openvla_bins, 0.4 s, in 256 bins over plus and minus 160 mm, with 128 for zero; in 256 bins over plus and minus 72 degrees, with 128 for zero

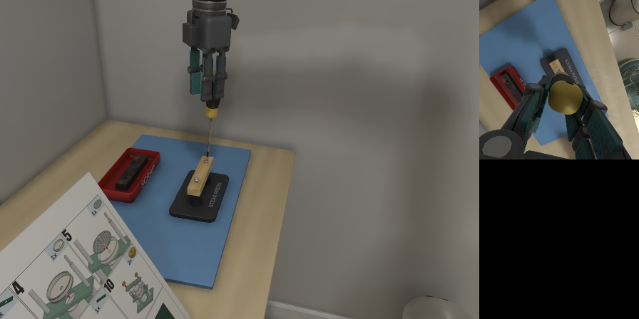R -68 -149 788, -7 85 52, 58 46 -67, 31. Base. Camera 1360, 7 -85 -53

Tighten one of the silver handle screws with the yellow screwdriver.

132 128 129 135 52 82 49 128 128 128
